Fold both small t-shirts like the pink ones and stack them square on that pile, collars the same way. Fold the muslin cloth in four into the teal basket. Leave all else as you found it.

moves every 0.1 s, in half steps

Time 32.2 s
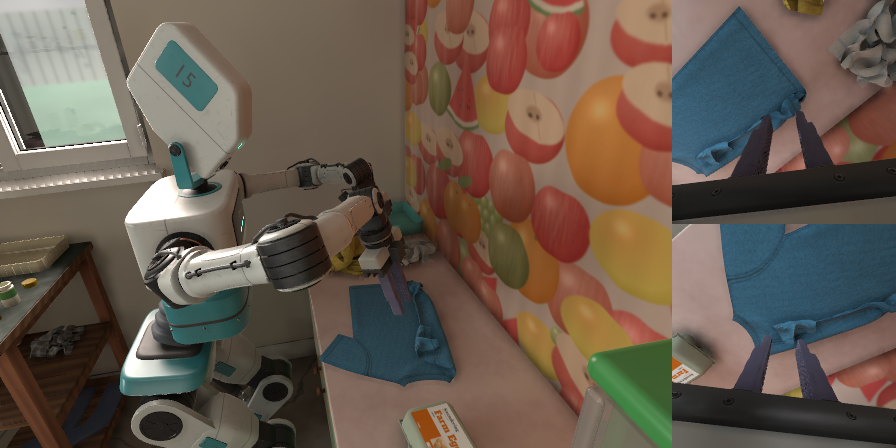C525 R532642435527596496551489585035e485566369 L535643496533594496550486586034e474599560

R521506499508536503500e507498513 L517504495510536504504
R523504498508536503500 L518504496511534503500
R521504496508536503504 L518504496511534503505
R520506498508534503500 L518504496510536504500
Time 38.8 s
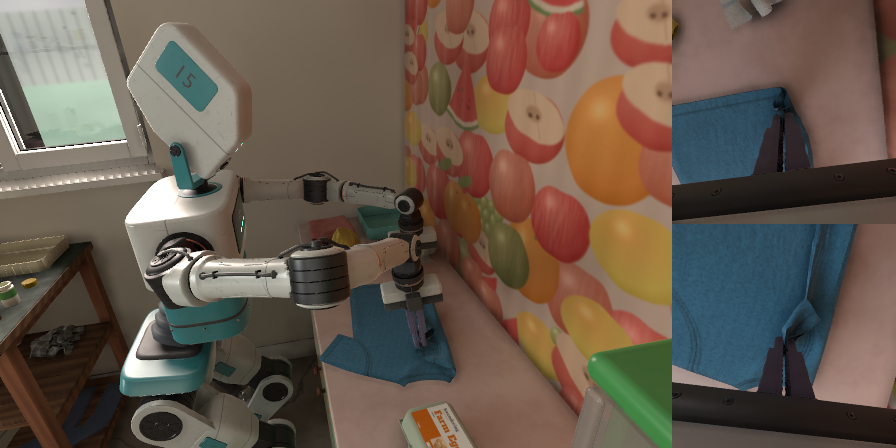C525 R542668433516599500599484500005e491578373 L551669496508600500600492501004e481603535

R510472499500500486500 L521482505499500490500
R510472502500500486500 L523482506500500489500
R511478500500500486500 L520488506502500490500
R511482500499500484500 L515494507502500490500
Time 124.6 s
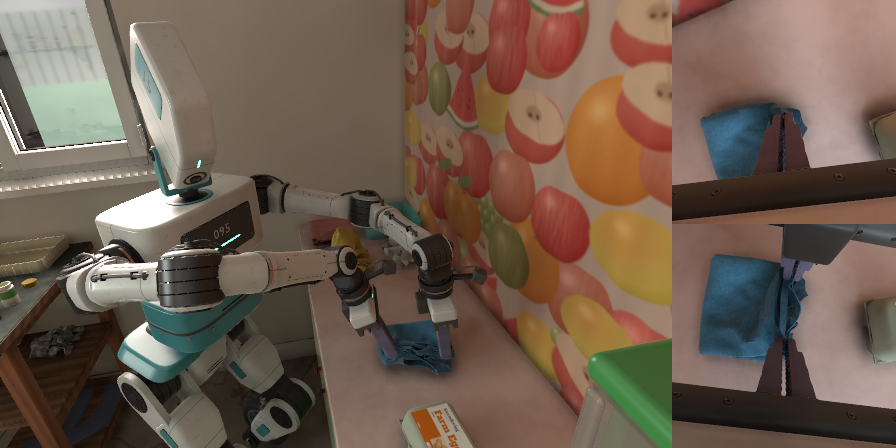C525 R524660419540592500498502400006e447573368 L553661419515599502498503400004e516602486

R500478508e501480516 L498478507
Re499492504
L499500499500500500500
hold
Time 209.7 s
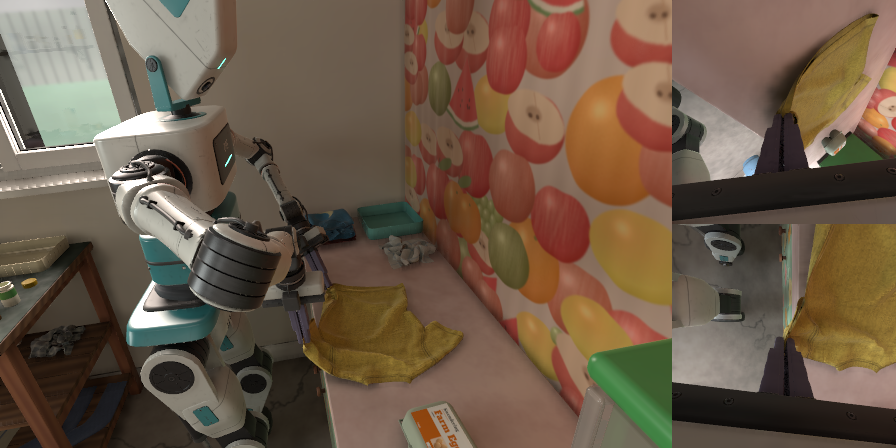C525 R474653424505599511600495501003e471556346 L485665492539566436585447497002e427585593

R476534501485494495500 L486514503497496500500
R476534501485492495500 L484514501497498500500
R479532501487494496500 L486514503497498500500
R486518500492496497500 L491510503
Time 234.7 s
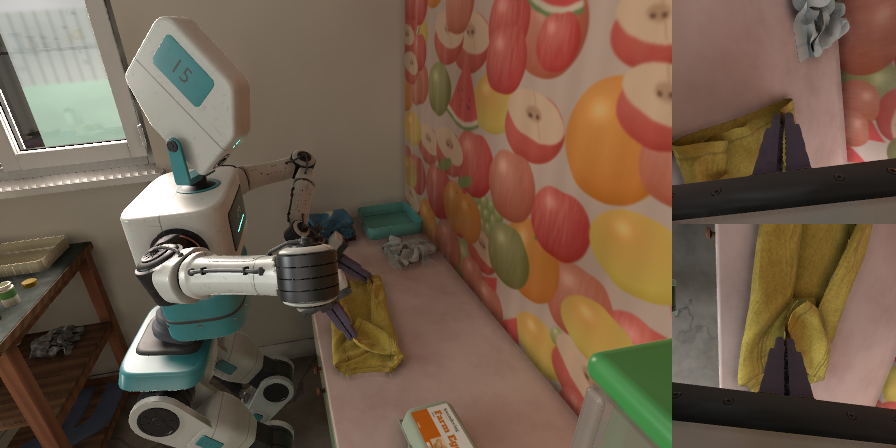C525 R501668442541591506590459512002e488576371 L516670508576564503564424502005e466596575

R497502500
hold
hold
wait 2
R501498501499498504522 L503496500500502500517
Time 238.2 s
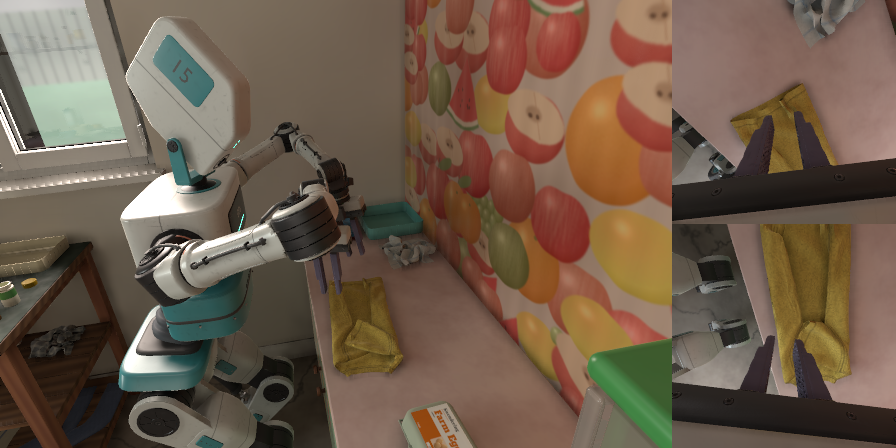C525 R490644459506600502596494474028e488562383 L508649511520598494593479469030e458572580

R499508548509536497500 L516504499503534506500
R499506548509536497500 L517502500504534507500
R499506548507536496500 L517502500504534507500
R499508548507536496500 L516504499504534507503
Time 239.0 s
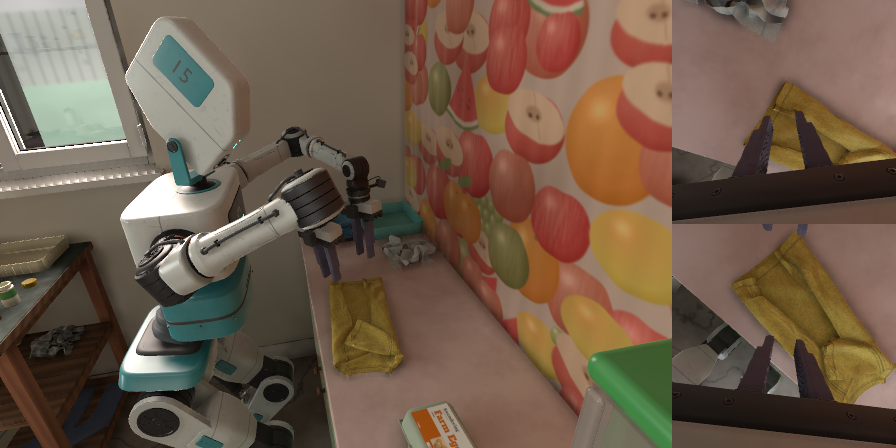C525 R490648480514599508568496426033e490559403 L516650510504600491566490425033e465575574

R498504527506522497500e511522520 L508502500503520503500e510502487
Re523554498
R500500500e526566489
Re523568489 L500500500500500500500
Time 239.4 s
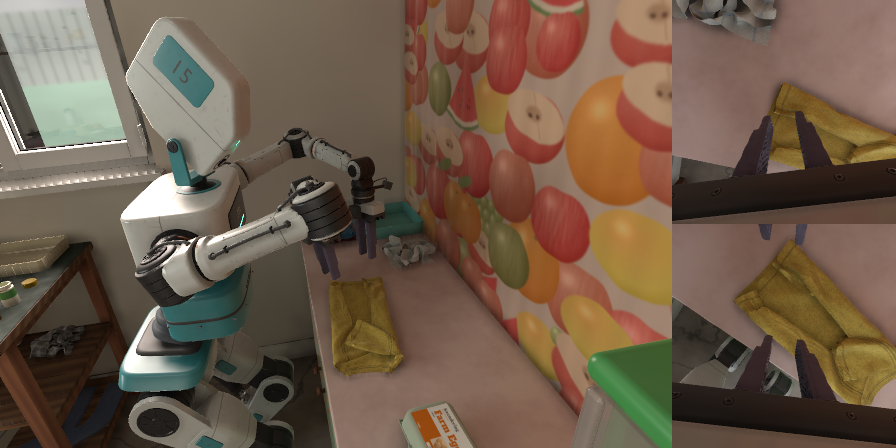C525 R490648484516598509560498420033e493568405 L517650510502600492559492420033e466575573

Re519568493
Re514570500 L500500500
R501500501e511572506
R501502516501512499500e507552519 L506500500500510503500
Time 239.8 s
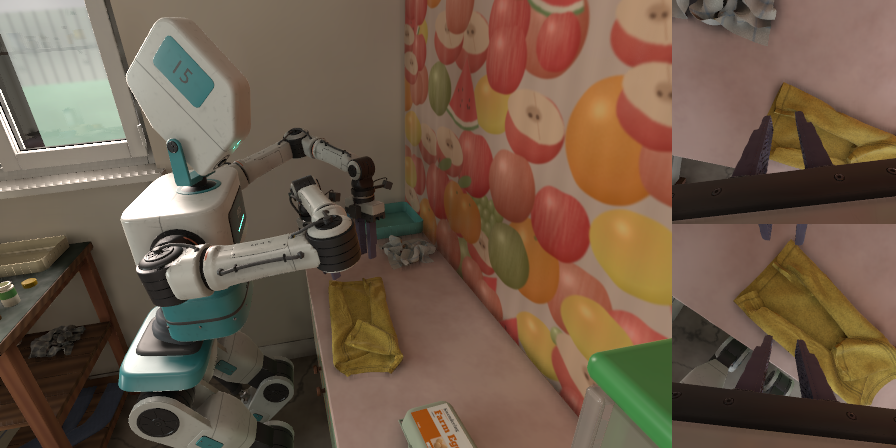C525 R490648484516598509560498420033e497583404 L517650511502600492559492420033e466575573

R499508534506526497500 L511502500503524506500
R501514544506532497500 L511510500504532504500
R503520544501532499500 L508516500504532501500
R503522544500530500500 L504522499504530501500
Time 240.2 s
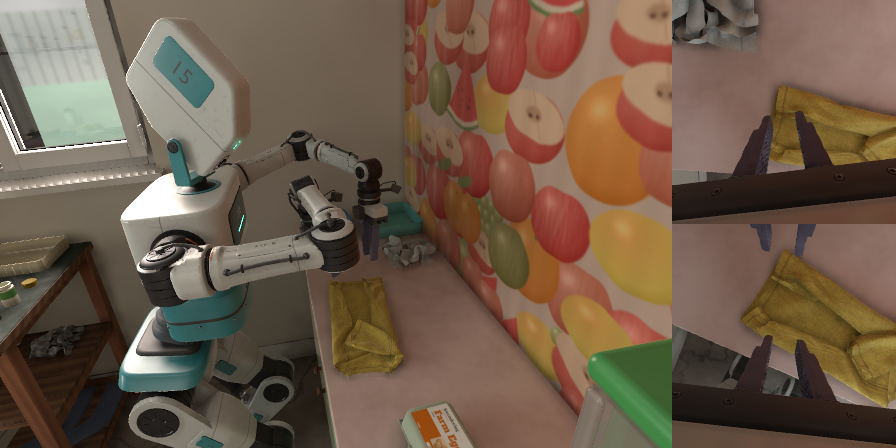C525 R490651492519598508541499409033e497587414 L519652510498600495541496409033e470577569

R503524544500530500500 L504524499503530500500
R503524544501530499500 L504522499503530500500e509504489
R505524545501530499500 L503522500503528500500
R503522544501530499500 L503520497503528500500
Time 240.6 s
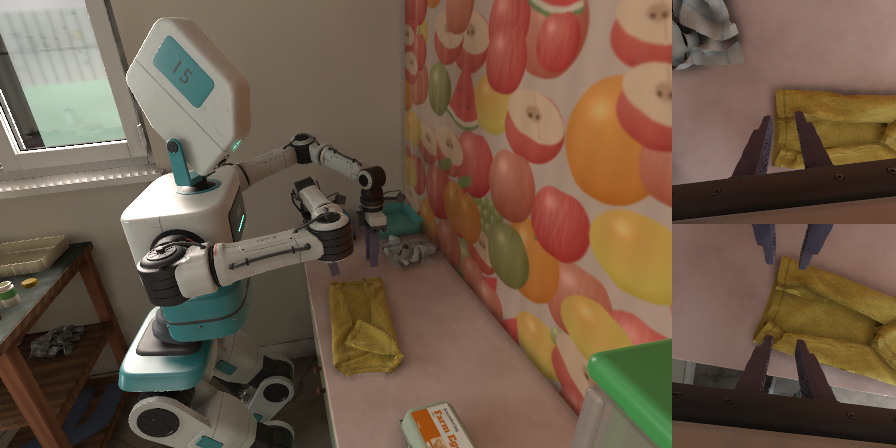C525 R491656502521598503518499402033e494589427 L519657510496600498519499402033e472579567

R503524544500528500500 L503522497504530501500
R504526530501520501500 L504526499503522500500
R503532511 L500532500500508500500
R501534501501500499500 L500534500
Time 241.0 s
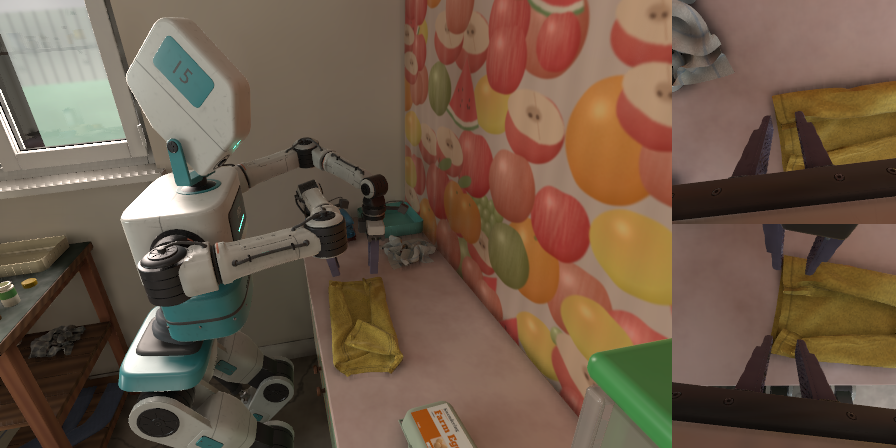C525 R492662508520598500503499400033e491593435 L520663510495600500503500400033e474582565

R497534500 L500534500
R500534500 L500536500
R500534500 L500536500e503510497
R500524500 L500524500
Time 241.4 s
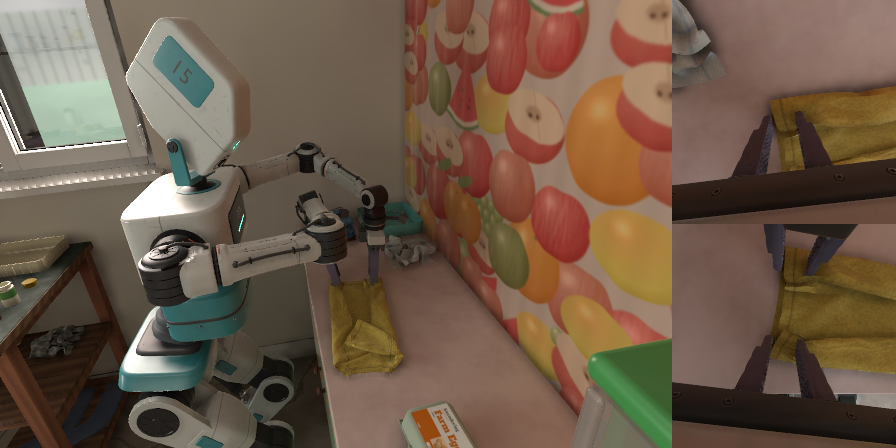C525 R492670508521598500504499400033e491596435 L520671510495600500504500400033e474586564

R500510500
hold
L500500500
hold
R500500503497500500500 L500502503497500500500
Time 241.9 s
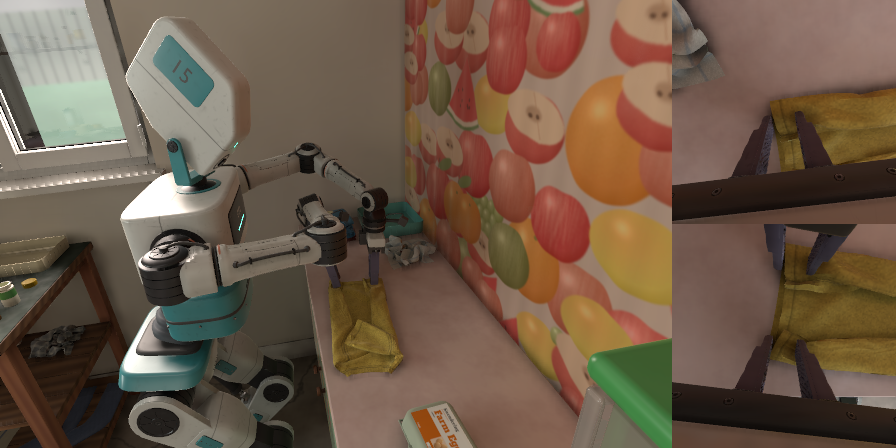C525 R492671508521598500504500400033e491597435 L520672510495600500504500400033e474586564

R498502507494500500500 L498504507494500500500
R498504510492500500500 L498504510492500500500
R498504507 L500504508490500501500
R500502503497500500500 L500502506493500501500
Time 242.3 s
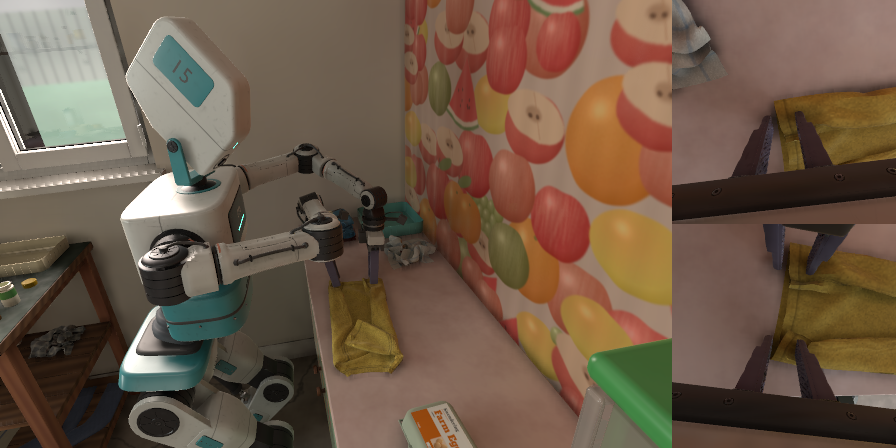C525 R491672510521598496504495400033e489597439 L520673512495600494504494400033e472588568

hold
L500500500
R499500501
hold
R500502500 L500502500
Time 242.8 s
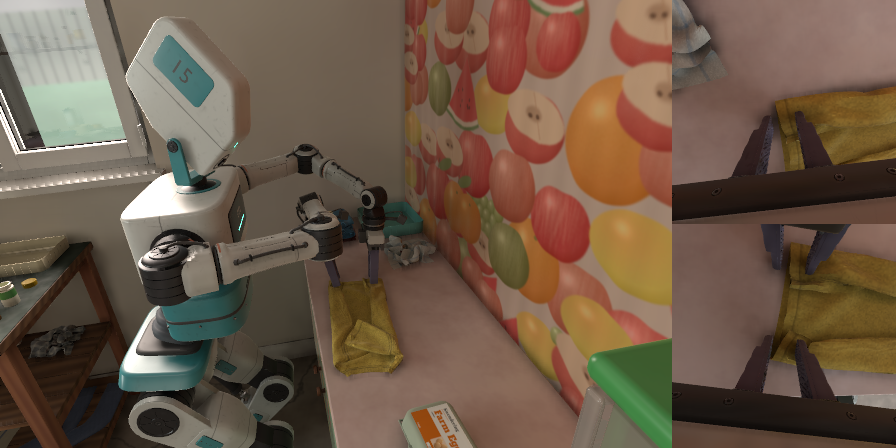C525 R491672510521598495504494400033e489597440 L520673512495600493504493400033e472588568

R500506500
R500508500 L500504500
R500506500 L500504500
R500506500
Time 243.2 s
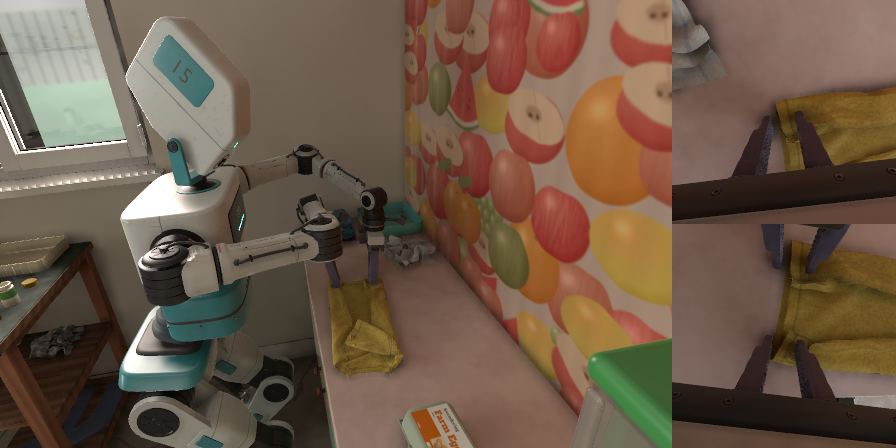C525 R491674510521598495504494400033e489598440 L520674512495600493504493400033e472588568

R500506500 L500502500
R500506500 L500504500
R500508500 L500504500
L500504500
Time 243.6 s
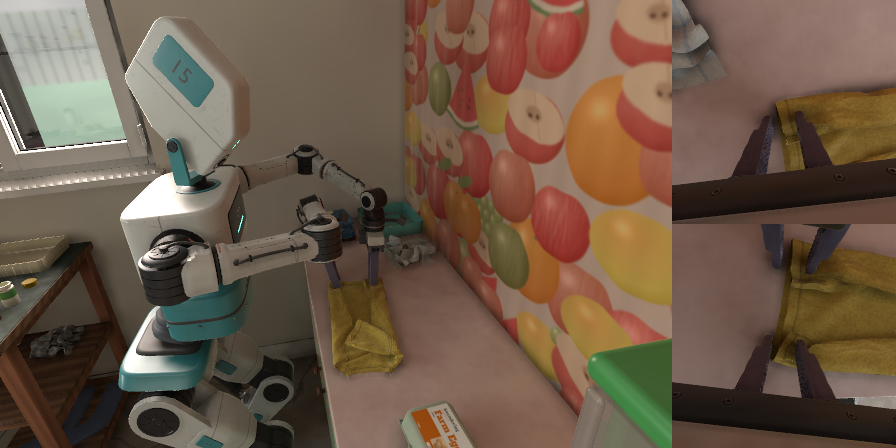C525 R491674510521598495504494400033e489598440 L520674512495600493504493400033e472589568

R500506500500500500495 L500504500500500500495
R501506499 L500506497
R501506496500500500490 L500506497500500500490
R500506494 L500504494
R502506493499500501490 L499506496501500501495
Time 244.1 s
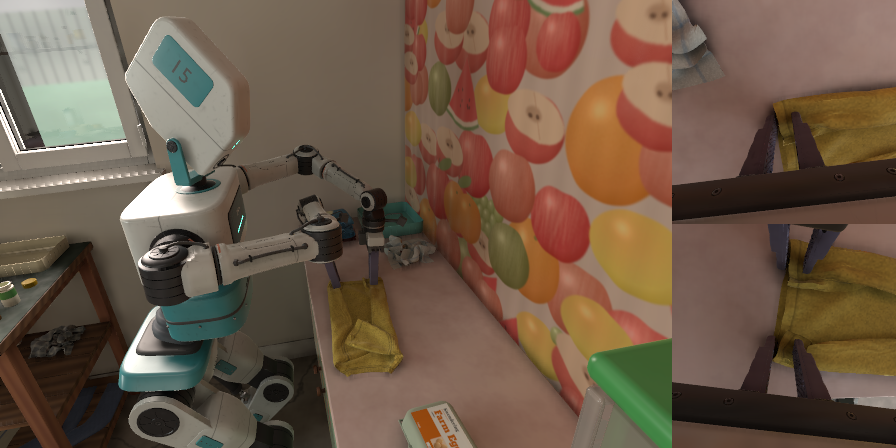C525 R491674509521598495504494400024e489598439 L520674511495600493504493400023e472589568

R500506494500500500495 L500506494
R502506493500502500490 L500506494500500500491
R502506490500500500491 L499506490500500500491
R502506487500500500493 L499508487499500501495
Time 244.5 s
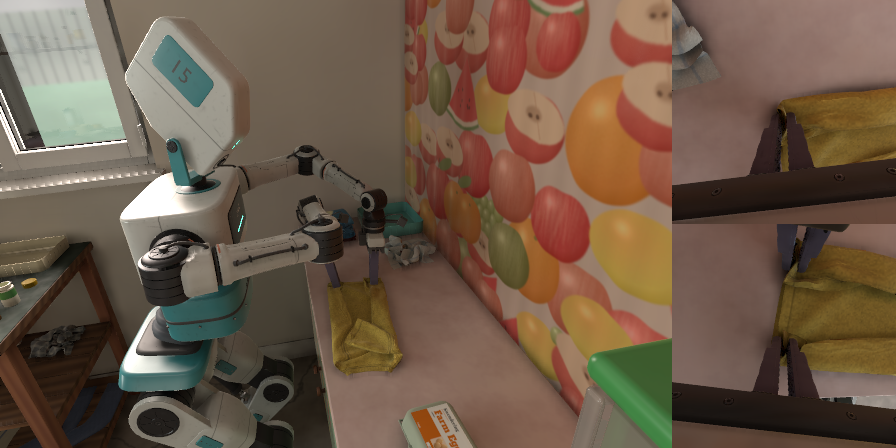C525 R491674508521598495504494400010e490598438 L520674510496600493504493400009e473589567

R502508487500500500495 L500508489499500501495
R502508493
L499508499
L499506499
R501506496
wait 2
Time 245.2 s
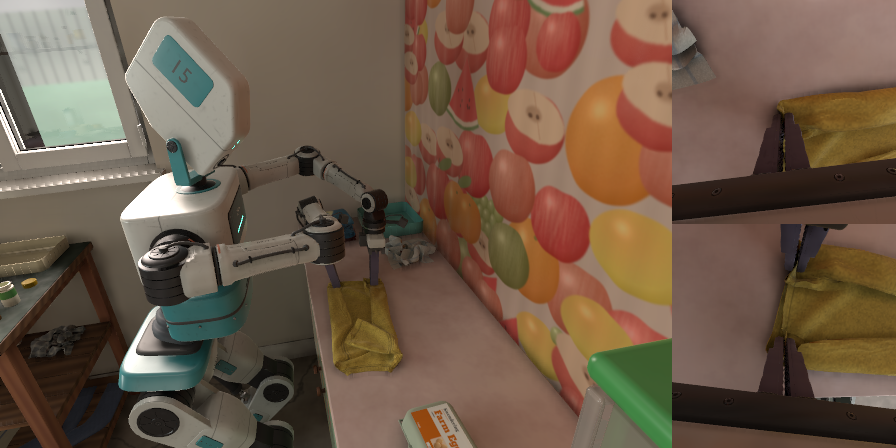C525 R491674507521598495504494400004e490598437 L520674508495600493504493400004e473589566

hold
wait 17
R502492493499502501500 L499492496501500501500
R503476492 L497478491
R503468492 L497468491503502500500
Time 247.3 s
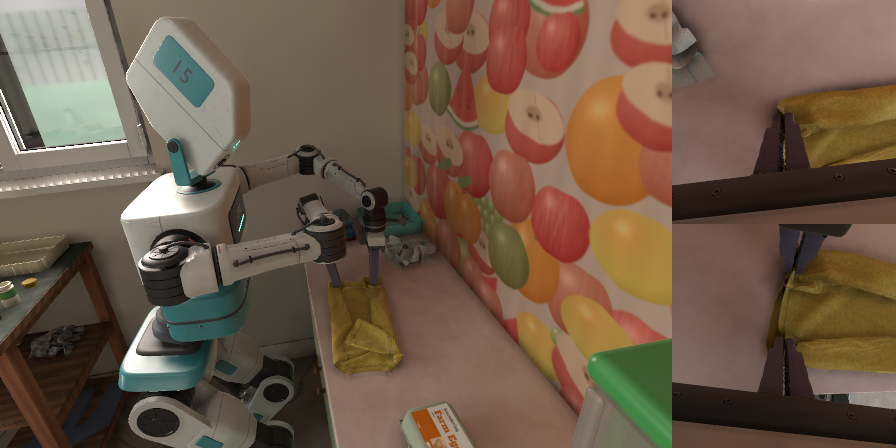C525 R492670506521598495503494400004e491596436 L520671507495600494504494400004e474588566

R500464492501500501500 L500462492503502500500
R502454482504500501500 L500454480506500500500
R502448470506500500500 L501448469507500502500
R501444466506500500500 L502444465507500502500e515466464
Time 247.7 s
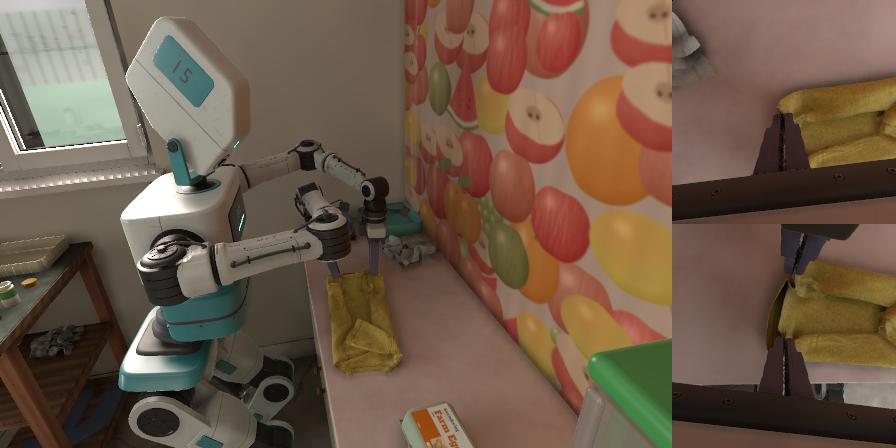C525 R492660501520598498503498400004e493591430 L520660502494600498503498400004e475583562

R501446463506500500500 L502446465507500502500e513468462
R501454460506500500500 L501454460506500500500e513472459
R501464458504500501500 L502464456506500500500
R502468456504500501500 L502468456
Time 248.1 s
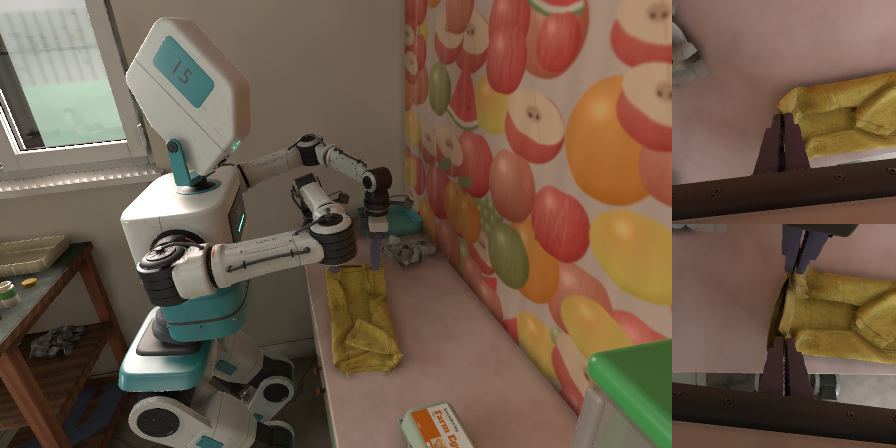C525 R492650492520598503504502400004e496587419 L520651493494600502503503400004e479577552

R502468453 L502468456503500500500
R501466455503500500500 L501466455504500499500
R501468455504500501500 L501468455506500500500
R502478453504500501500 L501478452506500500500
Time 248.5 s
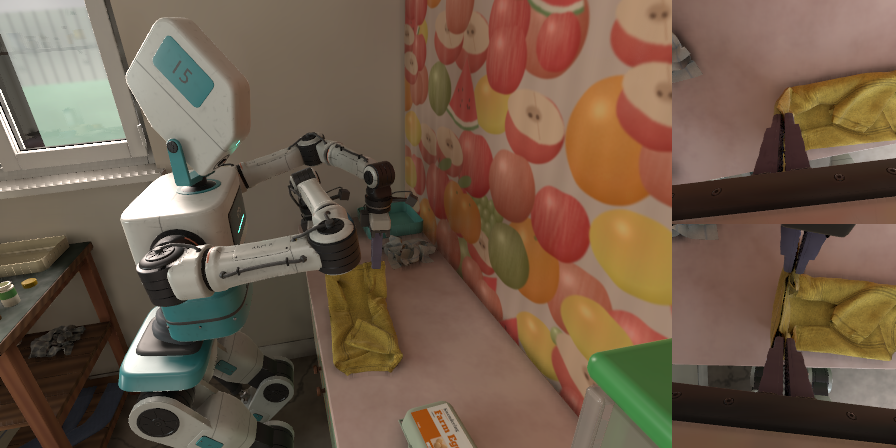C525 R492643482520598506504506400004e497584406 L521643483494600506503506400004e481574542

R504488449503500500500 L502488448e510490444
R502492448503500500500 L502490448504500499500e507490441
R501492449504500501500 L502490448504500499500e505494439
R501492449504500501500 L502492448503500500500e504496438
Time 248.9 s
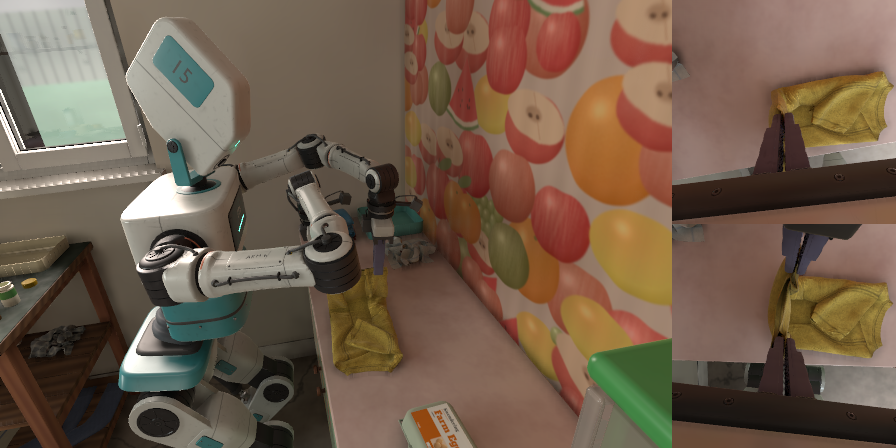C525 R493641470520598510504509400004e496584393 L521641471494599509503509400004e483572529

R501492452 L502492453503500500500e503500442
R501494469 L501494472503500500500
R502498490500500500500
hold
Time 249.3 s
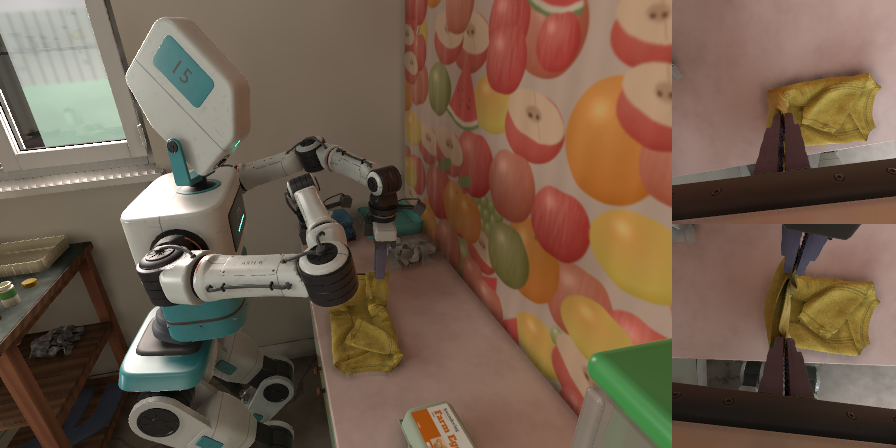C525 R493640465520597510504510401004e494584385 L521640466494599510503511401004e483572521

hold
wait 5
R500500503 L500500503 B500500499
B500500497
R500500503 L500500503 B500500495
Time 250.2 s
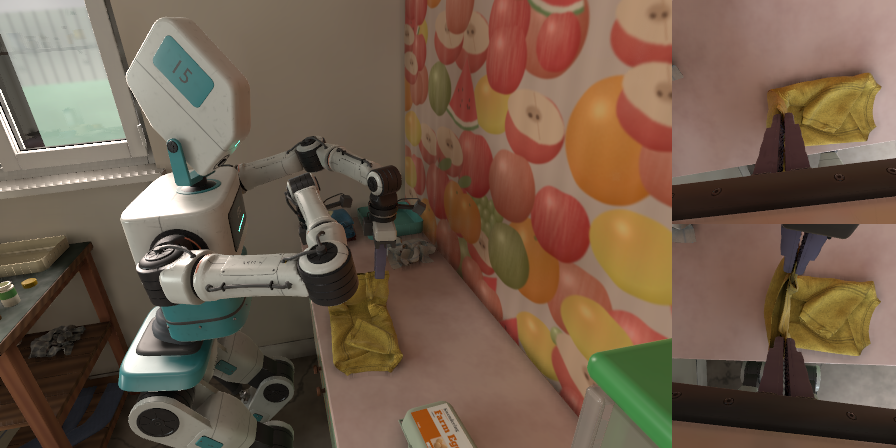C525 R493640465520597510503510401004e494584385 L521640466494599510503510401004e483572521

R500500503 L501500504500498500500 B500500493
R500500506500498500500 L500500508 B500500491
R500500508500496500500 L500500511500498500500 B500500490
R500500511500496500500 L500500514500496500500 B500500488
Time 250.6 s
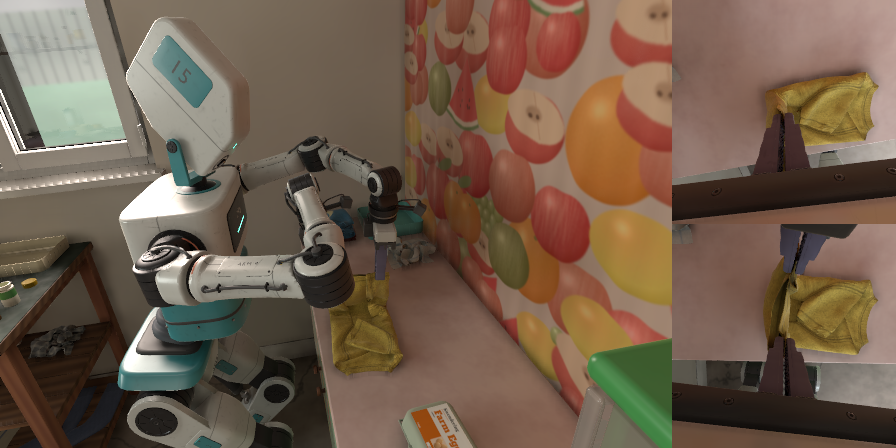C525 R493640464520597510502510400004e493584384 L521640465494599510502510401004e485572521

R500500514501496501500 L500500517 B500500487
R500500514501496501500 L500500517501496501500 B500500485
R498500516500494500500 L500500520501494501500 B500500484
R500500517501494499500 L500500525501494499500 B500500482
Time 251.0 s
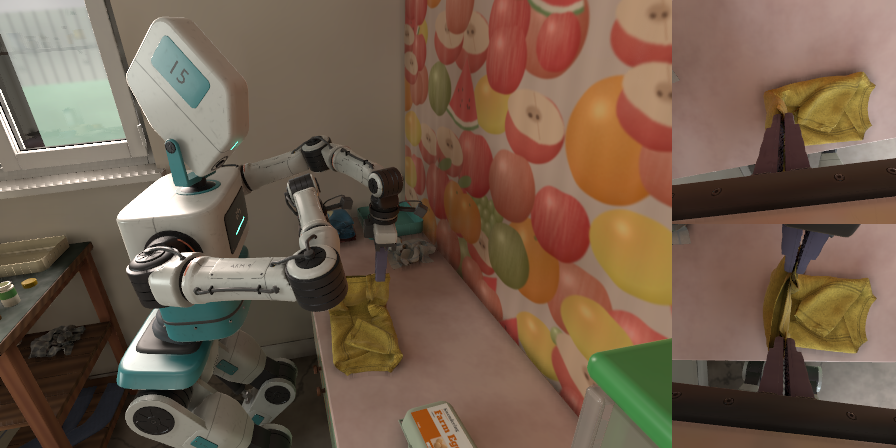C525 R493640463520598510501510401004e490584382 L521640463494599511501511401004e487572521

R501500521501494499500 L499500528500494500500 B500500481
R501500521500494500500 L499500528500494500500 B500500480
R500500523500492500500 L499502528500494500500 B500500480
R500500525500492500500 L499500531500492500500e498492530 B500500479
